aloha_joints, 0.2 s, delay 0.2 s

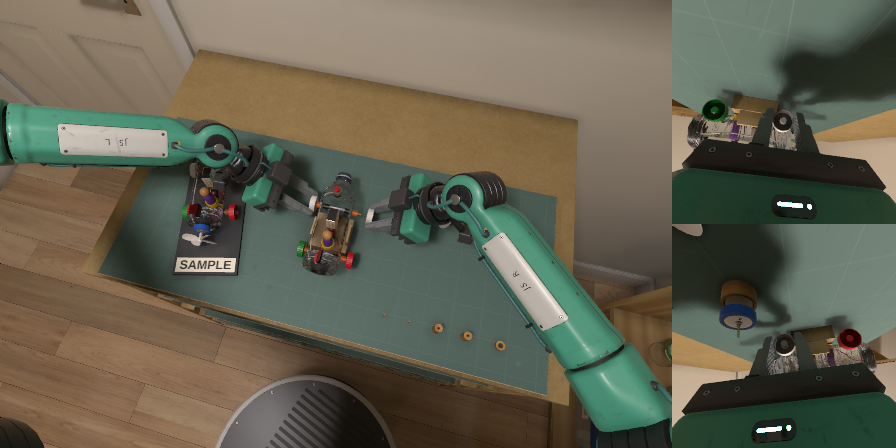R joints 62 6 -78 72 -86 63 -57, 568 175 44, -23 62 -75, -93 -36 -1, 29. L joints 78 73 -109 109 -61 30 -62, 520 300 45, 25 -65 -71, 93 36 0, 29. Torso joints 703. Base. Camera 306 61 700, 29 24 -93, 58 -82 -3
[1.364, 1.279, -1.897, 1.900, -1.056, 0.515, -1.077, 0.26, 1.085, 0.111, -1.359, 1.249, -1.496, 1.097, -0.996, 0.26, 0.703, 0.000, 0.000, 0.000]

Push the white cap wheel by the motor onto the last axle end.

[1.354, 1.279, -1.890, 1.897, -1.038, 0.512, -1.096, 0.00, 1.094, 0.088, -1.369, 1.238, -1.504, 1.102, -0.983, 0.17, 0.703, 0.000, 0.000, 0.000]
